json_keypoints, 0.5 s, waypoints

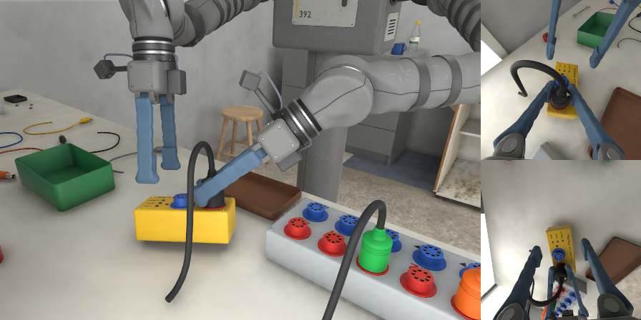R 710 0 117, 20 16 -97, -86 -43 -26, 86. L 693 81 94, 49 -62 -61, -86 -45 -24, 27. Camera 1043 392 364, -74 -52 -43, -58 82 0
{"right": {"points": [685.0, -18.8, 233.1, 755.4, 23.3, 130.7, 663.8, -22.6, 103.7]}, "left": {"points": [633.5, 154.9, 167.4, 672.7, 70.3, 88.2, 713.0, 91.3, 99.6]}}

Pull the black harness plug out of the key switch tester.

{"right": {"points": [684.9, -18.9, 233.1, 755.3, 23.3, 130.8, 663.7, -22.6, 103.7]}, "left": {"points": [630.9, 154.2, 169.0, 674.1, 71.3, 91.4, 706.7, 87.9, 101.1]}}
